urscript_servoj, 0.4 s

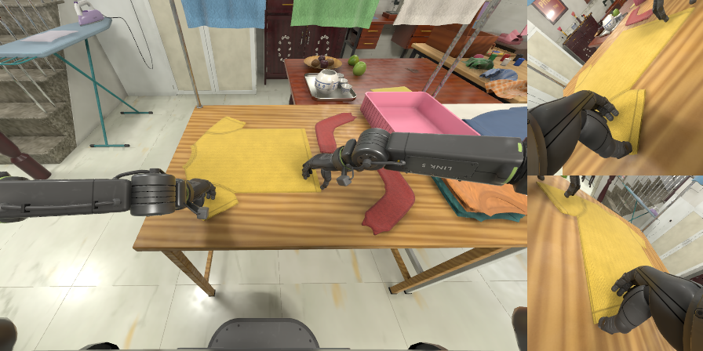R joints 103 55 -117 113 -101 36 -161, 507 -154 804, 0 0 -100, 71 71 0, 46, tips 13 10 105, 18 69 105, 3 69 105, -10 69 102, -23 71 92. L joints 93 61 -107 139 42 -67 78, 421 155 804, 1 0 -100, -98 22 -1, 46, tips 13 -10 105, 18 -69 105, 3 -69 105, -10 -69 102, -23 -71 92. Torso joints 581. Base. Head 0 48. Camera 132 0 1249, 67 0 -75, 0 -100 0
servoj([1.7946, 0.9535, -2.0435, 1.9680, -1.7694, 0.6271, -2.8171]) # right
rq_move(110) # right
set_thumb([0.013, 0.010, 0.105]) # right
set_index([0.018, 0.069, 0.105]) # right
set_middle([0.003, 0.069, 0.105]) # right
set_ring([-0.010, 0.069, 0.102]) # right
set_little([-0.023, 0.071, 0.092]) # right
servoj([1.6190, 1.0596, -1.8731, 2.4289, 0.7378, -1.1741, 1.3557]) # left
rq_move(110) # left
set_thumb([0.013, -0.010, 0.105]) # left
set_index([0.018, -0.069, 0.105]) # left
set_middle([0.003, -0.069, 0.105]) # left
set_ring([-0.010, -0.069, 0.102]) # left
set_little([-0.023, -0.071, 0.092]) # left
set_torso([0.581])
set_base([0.000, 0.000, 0.0000])
set_head([0.0006, 0.8392])

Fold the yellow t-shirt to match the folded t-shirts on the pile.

servoj([1.7520, 0.9298, -2.0495, 1.9421, -1.8133, 0.5968, -2.7941]) # right
set_thumb([0.013, 0.011, 0.105]) # right
servoj([1.5720, 1.0476, -1.8885, 2.4115, 0.6764, -1.1652, 1.3823]) # left
rq_move(109) # left
set_index([0.018, -0.068, 0.106]) # left
set_middle([0.003, -0.068, 0.105]) # left
set_base([0.000, 0.000, -0.0002])
